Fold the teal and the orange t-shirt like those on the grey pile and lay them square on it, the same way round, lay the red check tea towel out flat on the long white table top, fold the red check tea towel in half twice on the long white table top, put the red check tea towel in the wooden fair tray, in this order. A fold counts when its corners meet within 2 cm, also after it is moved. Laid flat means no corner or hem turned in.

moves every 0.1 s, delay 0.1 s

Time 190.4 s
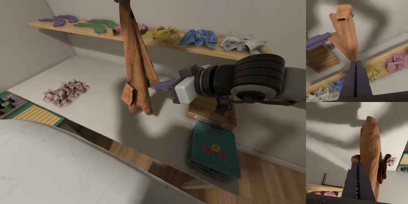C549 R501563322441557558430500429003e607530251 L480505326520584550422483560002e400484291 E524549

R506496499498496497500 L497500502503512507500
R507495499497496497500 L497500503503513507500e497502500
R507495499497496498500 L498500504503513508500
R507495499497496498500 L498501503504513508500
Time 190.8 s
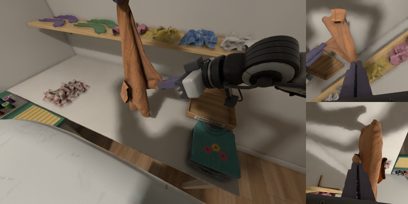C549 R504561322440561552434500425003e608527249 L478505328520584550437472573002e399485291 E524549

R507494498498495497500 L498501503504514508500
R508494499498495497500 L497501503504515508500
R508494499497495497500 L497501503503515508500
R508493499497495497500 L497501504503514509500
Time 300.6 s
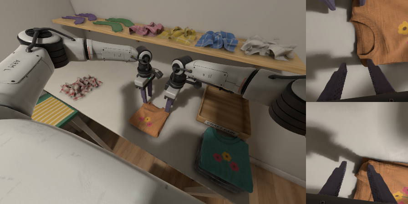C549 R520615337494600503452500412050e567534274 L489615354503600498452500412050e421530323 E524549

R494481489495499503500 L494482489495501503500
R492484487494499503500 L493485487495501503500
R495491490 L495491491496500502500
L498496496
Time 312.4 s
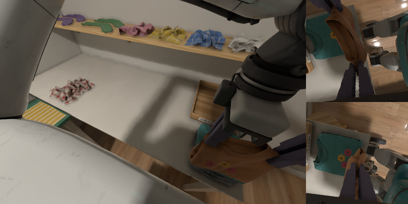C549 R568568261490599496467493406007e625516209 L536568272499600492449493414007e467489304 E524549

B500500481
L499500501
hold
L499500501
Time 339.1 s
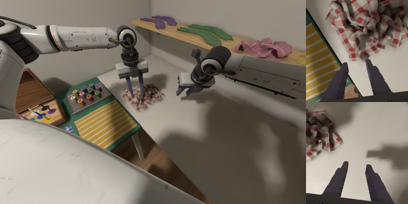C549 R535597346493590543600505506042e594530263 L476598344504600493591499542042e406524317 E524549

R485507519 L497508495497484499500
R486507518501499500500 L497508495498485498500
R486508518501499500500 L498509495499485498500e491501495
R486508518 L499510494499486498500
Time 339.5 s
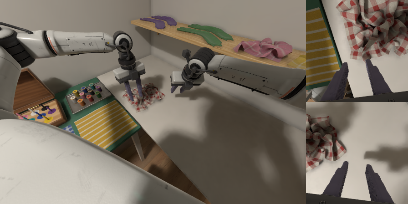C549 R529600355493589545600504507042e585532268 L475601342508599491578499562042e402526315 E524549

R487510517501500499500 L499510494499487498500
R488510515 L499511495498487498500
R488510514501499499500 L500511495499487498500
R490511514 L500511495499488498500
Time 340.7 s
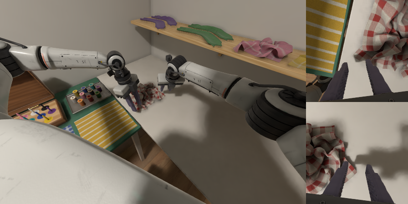C549 R517612370495589546600502508042e560542275 L475614336520598493540498592042e394531311 E524549

hold
R501500500500500500500
hold
R500504500 L500504500
R500509501 L500508500
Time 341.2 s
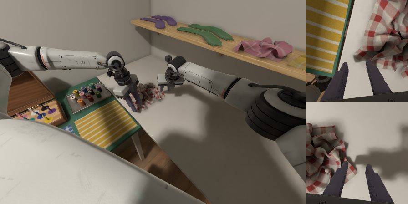C549 R517612370495588547600502508042e560542275 L475614335520598494539498592042e394531310 E524549

R500513501 L500511500
R499514501 L500512500
R500515501 L500514499
R500515500 L500514499
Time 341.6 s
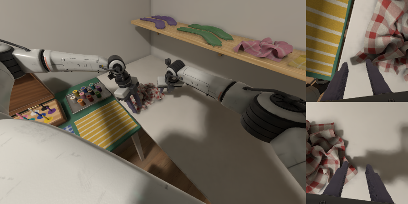C549 R517617370495588547600502508042e558545275 L475618335520598493540498592042e395533311 E524549

R500513500 L500512499e504499502
R499510500500500500496 L500509500500500500495e502500502
R498506500 L501504501e502501501
R498502500500500500492 L500503502500500500492
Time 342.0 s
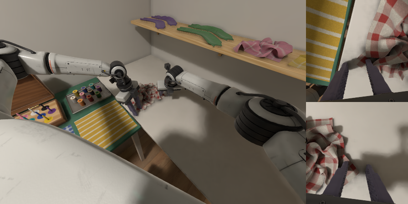C549 R516622371494588547600502508042e556548275 L475623335520598494540498592042e396534312 E524549

R498502500
R498502500500500500491 L500503502500500500490
R498502500 L500503502
R498503500499500500493 L500503502500500501494
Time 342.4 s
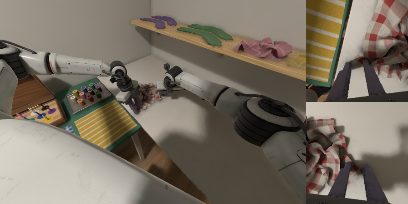C549 R515622371494588547600502509030e556548275 L475623336521598494540497592029e396534312 E524549

R498503500 L501503502
R499502500500500500497 L500503501499500500497
R497503500 L501503502
R497503500500499500496 L501503502500500500495
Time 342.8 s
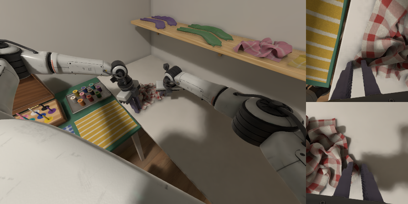C549 R515622371494588547600503509020e555548275 L476623337520598495540497592020e397534312 E524549

R497503500499499501500 L501503503
R498503499499500501496 L500503502500500500497
R497503499499500501500 L501503502501500499500
R497502499499499501497 L500503502501500499497
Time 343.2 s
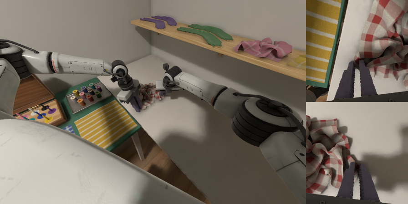C549 R514622371492588547599504509011e555548275 L476623338521598495539496592011e397534313 E524549

R496502499 L500503502
R498503500 L500503502
hold
hold
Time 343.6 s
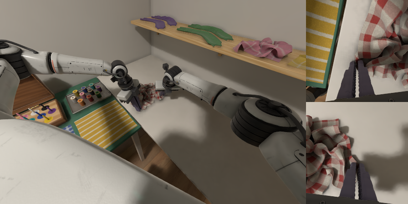C549 R513622371491588546599504510007e555548275 L477623339522598496539495592007e397534313 E524549

hold
R498503499500500500497 L500503500500500500497
hold
hold
L499503500500500500505
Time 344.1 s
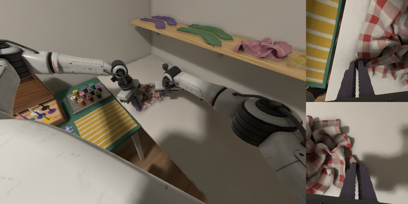C549 R512622371492588547599504510007e555548275 L477623339522598497539494592007e397534313 E524549

hold
R500503500499500500505
R500503500499500500495 L499503500499500501490
hold
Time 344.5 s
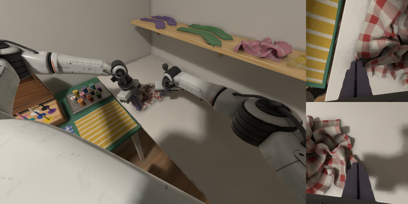C549 R512622371491588547599504510002e555548275 L477623339522598497539494592002e397534313 E524549

hold
hold
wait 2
R501499499500501500500 L499499499
R503496498500502500500 L499496499500501501500
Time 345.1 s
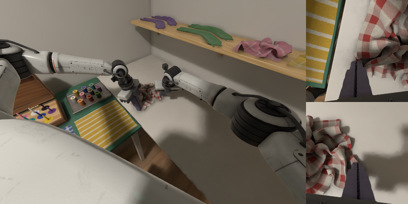C549 R512622371491588547599504510002e554548275 L477623339521598497539495592002e397534313 E524549

R504492498500502500500 L500492500500502501500
R504489497500502500500 L501489500499502501500
R505489496500503500500 L501488501499502502500
R505489496499503500500 L501488501
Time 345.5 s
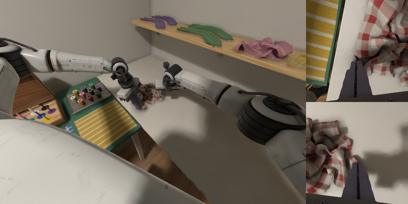C549 R514619369493588547600504507002e558546275 L477620339520598496541496591002e397533313 E524549

R506487496499503500500 L501487500500502502500
R506486496500503500500 L500486501
R508486495500504500500 L501485501500502502500
R509486494500504500500 L501485501499503502500
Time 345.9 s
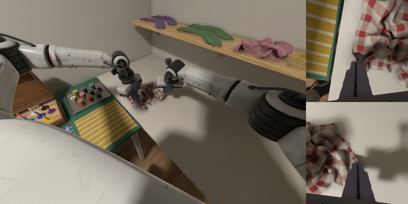C549 R516613368495588547600504503002e562542275 L477614339517598495544497590002e398531313 E524549

R508484494500504500500 L502483501499503502500
R510483493499504500500 L502482502500502502500
R510482493500504500500 L502482502500502502500
R511482492500504500500 L502481501499503502500
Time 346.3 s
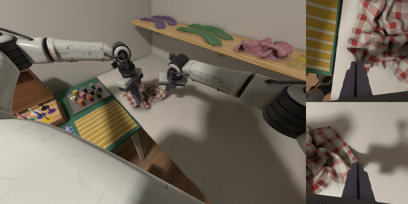C549 R520607365498588547600504496002e567537274 L478607340514599494547499588002e400528314 E524549

R512481491500506500500 L502480501499505503500e507490503
R513480490501508500500 L502480502499506504500e510487504
R514479489502509500500 L503479502499507504500
R516479488502509500500 L504478502500507504500
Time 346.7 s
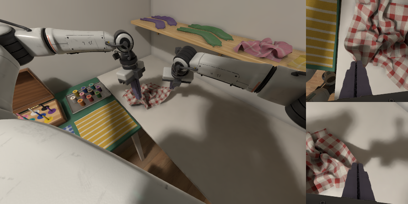C549 R525598361502588548599504487002e573532273 L479598341510599492553502585002e404524316 E524549

R517478486501509500500 L505476502500507504500
R518476485501510500500 L506475502499508504500
R519476484502510500500 L506476502499508504500
R520477484502510500500 L506476503499508504500
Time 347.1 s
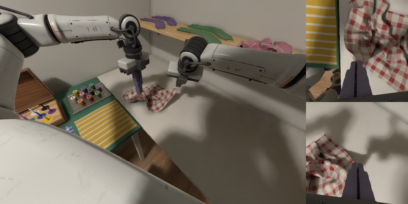C549 R532588355509586550596505474002e580525269 L481588341503599490562506578002e410519318 E524549

R520476483502510500500 L507475502499508504500
R520476482501510500500 L508475502500508505500
R521476482501510500500 L508475503500507505500
R521477482502510500500 L508476503499507504500
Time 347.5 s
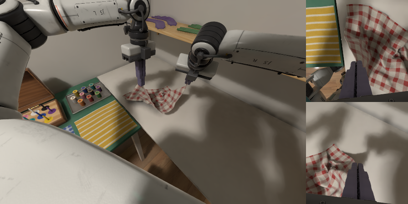C549 R541578348516584551591507460002e588518264 L484577342495599489570511570002e418514319 E524549

R520477483502510500500 L508476503499508504500e521486500
R519477483502510500500 L507477502500508504500e519484498
R519477484502509502500 L507478502504508500500e508487497
R519478484503507505500 L507478503508508496500
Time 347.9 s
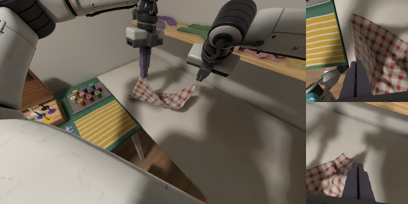C549 R550567340524583551584509447002e593512259 L487566344488599489577516562002e427508320 E524549

R518479484504506506500 L507478503511508493500
R517479485505505507500 L508480502512507492500
R517480485504505507500 L509480502512507491500
R517481485504505507500 L509480502512507491500
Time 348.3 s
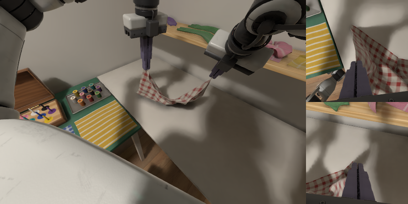C549 R558558333521581554578519440002e602510250 L490557345496600505584500554002e423504317 E524549

R516481486504505507500 L508481502512507491500
R516481487504504506500 L508482502512507492500
R515482487504504506500 L508483502511507492500
R515483487504504506500 L509483502511507492500
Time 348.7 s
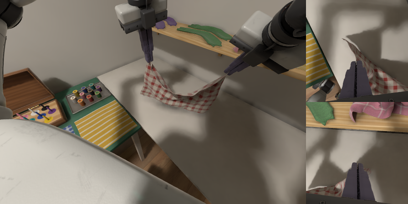C549 R565549327517580558571531437002e611509240 L494549346511597523588480542002e416503314 E524549

R515483487504504506500 L508484502511507492500
R514484487504504506500 L508485502510506493500
R513485488504504505500 L508486502509506493500
R512486489503504505500 L508487501509506493500
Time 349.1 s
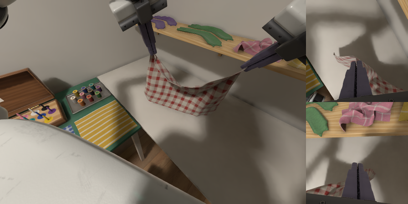C549 R572542321513577562564541435002e617510230 L498541346525590537589464529002e410504312 E524549

R511487490503504505500 L507488501509505494500e489500494
R511488491503503505500 L506488501508505494500
R511489491502503504500 L506489501507504495500
R510490492502503504500 L506490502507504495500
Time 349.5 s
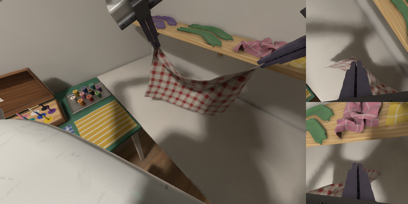C549 R577536316511575565557549434002e620511223 L501536347536581546587452516002e405504310 E524549

R508490492503503504500 L506492501507504495500
R507492493502502503500 L505493501506503496500
R504495496501501501500 L502495500503502498500
hold
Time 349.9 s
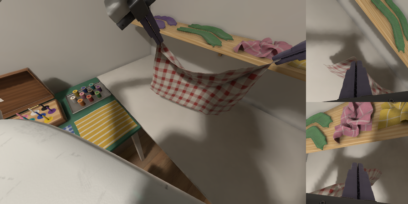C549 R580532313509573567552554434002e622512217 L503532347544573552584446506002e402506309 E524549

hold
hold
hold
hold
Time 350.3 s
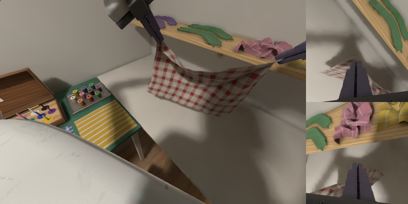C549 R581531312510573568551555434002e622512217 L503531347545573551583445505002e402506309 E524549

hold
hold
hold
B496500490
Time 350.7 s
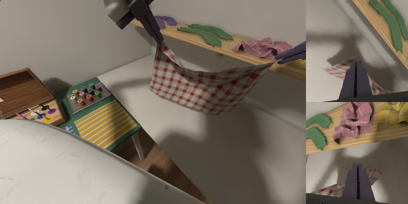C549 R581531313510573568551555434002e622512217 L503531347545573551583445505002e402506309 E524549

B490500473
R501499498 L501499499 B483501456
L502499498 B479501448
B479501448
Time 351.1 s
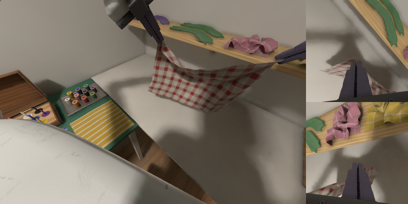C549 R581532312510573567551554434002e622512217 L503531347545573551583445505002e402506309 E524549

B484500458
B491500476
hold
R499501502 L498501502
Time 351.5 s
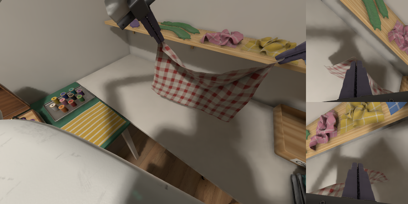C549 R581531312509573568551555434002e622512217 L504531347545573552584445505002e402506310 E524549

hold
hold
hold
hold
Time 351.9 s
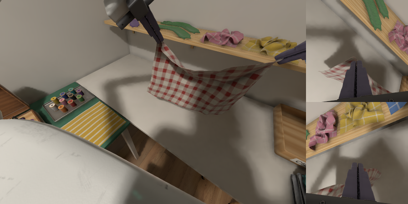C549 R581532313510573568551555434002e622512217 L503532347545573551583445505002e402506309 E524549

hold
hold
hold
hold
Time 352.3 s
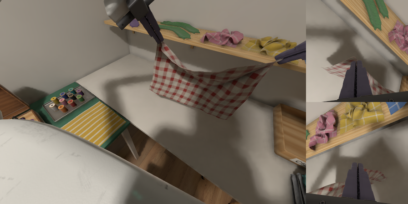C549 R581531313509573568551555434002e622512217 L503532347545573551583445505002e402506309 E524549

R503502500500501500500 L503502503501501500500
R507504501501501499500 L507504506501502500500
R509506502501502499500 L510506508501502500500
R510507501501502499500 L512507510502502499500
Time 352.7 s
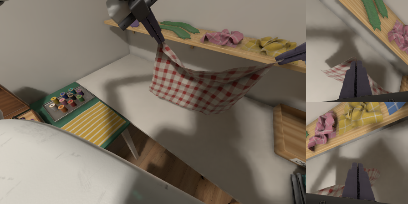C549 R582532313511572568551555434002e622513216 L505532349546573551584445504002e403506310 E524549

R512508501501502498500 L512508511503503499500
R513509502501502498500 L514508511503504500500
R514509502501503498500 L515509512503504500500
R515509502502503498500 L516509513503504499500
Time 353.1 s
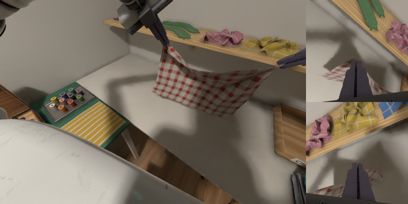C549 R587536313514571569551555433002e624515214 L510536353548571552583445498002e406508312 E524549

R515509502502503498500 L516509513503504499500
R515510502502503498500 L516510514503504500500
R515510502502503497500 L517510514503504500500
R515510502501503497500 L517510514503504499500
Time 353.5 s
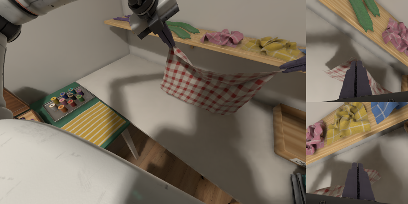C549 R594540314520569570549555432002e625518212 L517540359551569552583445491002e410510315 E524549

R515510502501503498500 L516509514503504499500
R515510502502503498500 L516509513503504499500e510501504
R514509502502503498500 L515509513503503499500e510502504
R514508501501503498500 L514508512503503500500
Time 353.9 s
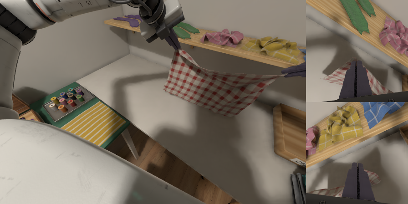C549 R600544315525566571548555432002e626521209 L525544365555566551582445484002e415512317 E524549

R512507502501503498500 L513508510502503500500
R510507502501502499500 L511507510502503500500
R509507501501502499500 L510505508502503499500
R508505500501502499500 L508504506502502499500
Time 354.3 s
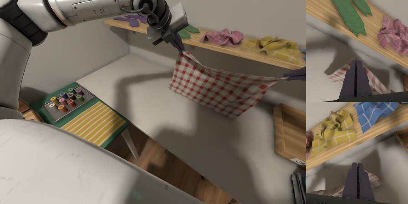C549 R606547316530564571547555431002e626523208 L530548370557564551581445478002e419514319 E524549

R504502500 L505502504
L501501501
R500500500
hold
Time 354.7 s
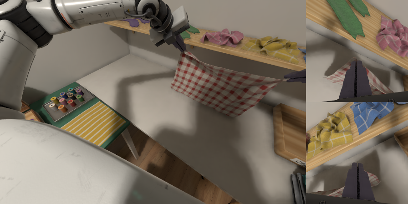C549 R608549316531563571546555430002e626524207 L533549372559563551580445476002e420515320 E524549

hold
hold
hold
hold
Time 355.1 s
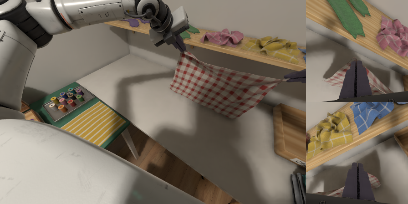C549 R608549316531563571546555430002e626524207 L532549372559563551580445476002e420515320 E524549

hold
hold
hold
hold
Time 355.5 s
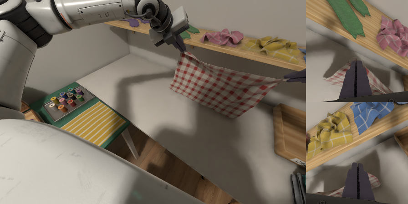C549 R608549316531563571546555430002e626524207 L532549372559563551580445476002e420515320 E524549

hold
hold
hold
hold
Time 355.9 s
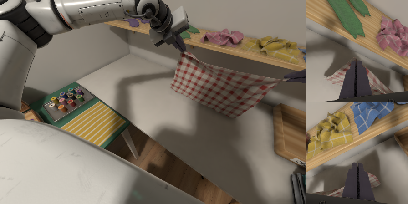C549 R608549316531563571546555430002e626524207 L532549372559563551580445476002e420515320 E524549

hold
hold
hold
hold
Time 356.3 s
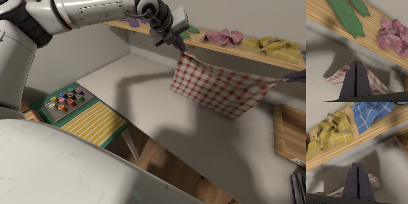C549 R608549316531563571546555430002e626524207 L532549372559563551580445476002e420515320 E524549

L501500501
R502502503 L502502503
R504504505 L504504505
R505505506 L504505506
